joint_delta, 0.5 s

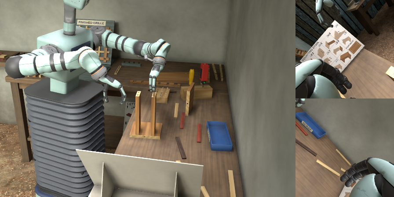R joints 65 95 -44 100 116 -73 31, 523 -392 322, 0 0 -100, 97 26 0, 45, tips 13 10 104, 18 68 106, 4 68 105. L joints 89 16 -43 56 110 -86 -4, 574 -105 275, 1 -7 -100, -17 98 -7, 18, tips 13 -24 104, 17 -55 105, 3 -55 105. Torso joints 239. Base. Camera 1132 -1480 893, -36 84 -41, 92 40 2

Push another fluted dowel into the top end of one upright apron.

R501495499493500498497499i500500500m500500500 L460493494505470530471500t500500500i500499500m500500500 B500500500
